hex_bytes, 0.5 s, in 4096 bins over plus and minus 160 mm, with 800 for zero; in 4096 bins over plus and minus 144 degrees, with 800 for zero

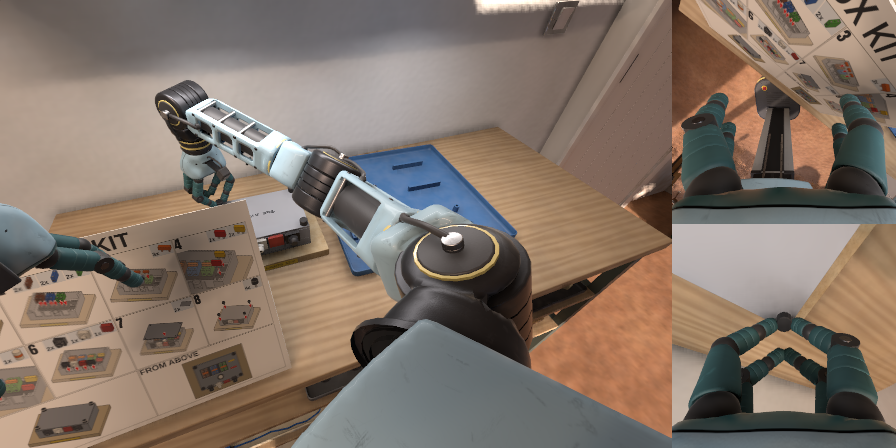R -283 447 532, -7 100 6, -65 0 -76, 11, tips 18 -13 130, 19 14 131, -19 5 127, -19 -5 127. L -276 279 143, 0 100 0, 51 0 86, 112, tips 19 66 131, 19 -66 131, -19 -66 131, -19 66 131. Base. Head -59 45. Camera 544, 0 71 70, 100 0 0

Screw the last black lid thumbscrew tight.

8327647FB82F802A3AFFF7FE73286E80090B8A38008B4876800746874800800800800800800000800800800800800800800800800800800800800800800800800
